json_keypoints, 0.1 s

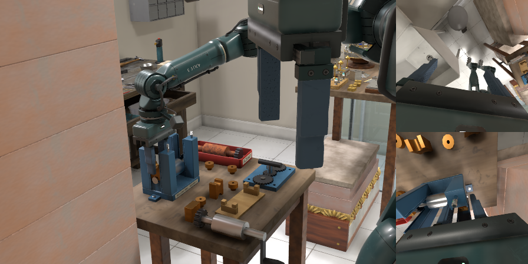R 569 -297 85, 0 0 -100, 63 77 0, 38. L 455 382 414, 0 0 -100, 0 -100 0, 110. Base. Camera 577 769 561, -10 -93 -35, -99 12 -4
{"right": {"points": [569.8, -297.2, 204.7, 551.1, -319.5, 84.7, 587.7, -274.8, 84.6]}, "left": {"points": [454.8, 382.0, 534.1, 454.9, 317.0, 414.0, 454.8, 447.0, 414.1]}, "base": [0.0, 0.0, 0.000]}

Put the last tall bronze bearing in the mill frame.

{"right": {"points": [569.8, -297.3, 218.7, 551.1, -319.5, 98.7, 587.7, -274.8, 98.6]}, "left": {"points": [454.7, 382.0, 534.2, 454.8, 317.0, 414.2, 454.7, 447.0, 414.3]}}
